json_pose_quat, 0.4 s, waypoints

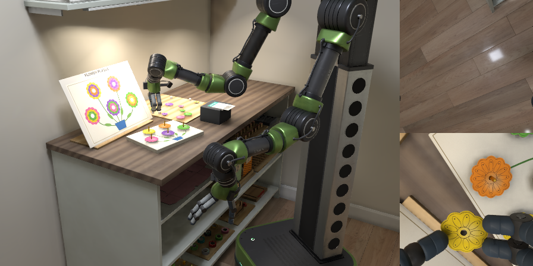R 563 -385 898, 0 -3 -100, 1 100 -3, 29, tips 0 -24 129, 12 22 130, -12 21 130. L 566 326 765, 32 -11 -94, -95 -7 -31, 126, tips 0 75 145, 12 -74 147, -12 -74 147. Base. Camera 1011 1373 1538, -33 -86 -39, -94 35 1
{"right": {"position": [0.563, -0.385, 0.898], "rotation": [0.001, 0.005, 1.000, -0.016], "gripper": 0.029, "thumb": [0.000, -0.024, 0.129], "index": [0.012, 0.022, 0.130], "middle": [-0.012, 0.021, 0.130]}, "left": {"position": [0.566, 0.326, 0.765], "rotation": [0.071, -0.716, 0.677, -0.156], "gripper": 0.126, "thumb": [0.000, 0.075, 0.145], "index": [0.012, -0.074, 0.147], "middle": [-0.012, -0.074, 0.147]}, "base": [0.000, 0.000, 0.000]}

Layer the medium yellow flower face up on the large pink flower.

{"right": {"position": [0.631, -0.220, 0.890], "rotation": [-0.001, -0.014, 1.000, -0.020], "gripper": 0.014, "thumb": [0.000, -0.022, 0.128], "index": [0.012, 0.021, 0.130], "middle": [-0.012, 0.019, 0.129]}, "left": {"position": [0.566, 0.327, 0.765]}}
